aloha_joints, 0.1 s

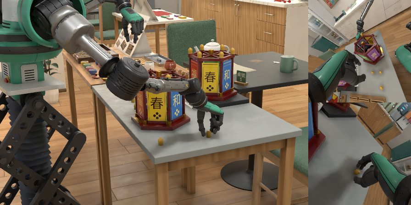R joints 29 52 -47 85 36 -42 33, 531 -318 785, 0 0 -100, 100 2 0, 31, tips 15 24 125, 24 70 126, 7 70 126, -10 40 66, -21 39 60. L joints 58 39 -37 90 89 -92 -46, 500 151 1066, -1 0 -100, -11 99 0, 20, tips 15 -23 124, 15 -71 126, 6 -44 74, -10 -41 66, -22 -39 60. Torso joints 327. Base. Camera -449 -1445 1398, 52 79 -32, 83 -56 -3
[1.006, 0.675, -0.642, 1.565, 1.548, -1.599, -0.795, 0.21, 0.015, -0.023, 0.124, 0.015, -0.071, 0.126, 0.006, -0.044, 0.074, -0.010, -0.041, 0.066, -0.022, -0.039, 0.060, 0.513, 0.902, -0.827, 1.482, 0.635, -0.730, 0.579, 0.32, 0.015, 0.024, 0.125, 0.024, 0.070, 0.126, 0.007, 0.070, 0.126, -0.010, 0.040, 0.066, -0.021, 0.039, 0.060, 0.327, 0.000, 0.000, 0.000]

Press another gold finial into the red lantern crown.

[1.006, 0.675, -0.642, 1.565, 1.548, -1.599, -0.795, 0.21, 0.015, -0.022, 0.124, 0.015, -0.071, 0.125, 0.006, -0.044, 0.074, -0.010, -0.041, 0.065, -0.021, -0.039, 0.060, 0.508, 0.901, -0.826, 1.477, 0.633, -0.715, 0.580, 0.32, 0.015, 0.024, 0.125, 0.024, 0.070, 0.126, 0.007, 0.070, 0.126, -0.010, 0.040, 0.066, -0.021, 0.039, 0.060, 0.327, 0.000, 0.000, 0.000]
